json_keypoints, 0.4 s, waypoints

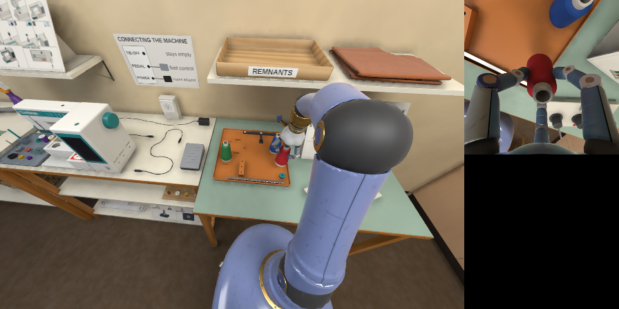R 506 -18 936, 13 1 -99, 6 -100 0, 39, tips 0 -28 146, 23 13 146, -24 14 146. Base. Camera 17 160 1469, 64 7 -77, 11 -99 0
{"arm": {"points": [490.5, -18.9, 1055.3, 504.3, 11.4, 936.3, 507.7, -47.5, 936.3], "thumb": [0.0, -28.2, 146.0], "index": [23.5, 13.1, 146.1], "middle": [-23.6, 14.1, 146.0]}, "base": [0.0, 0.0, 0.000]}

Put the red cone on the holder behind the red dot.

{"arm": {"points": [454.6, -104.9, 1086.0, 466.8, -82.1, 966.7, 469.4, -126.4, 966.8], "thumb": [0.0, -14.0, 140.5], "index": [6.1, 3.0, 137.9], "middle": [-6.6, 2.1, 138.0]}, "base": [-0.2, -0.1, 0.000]}
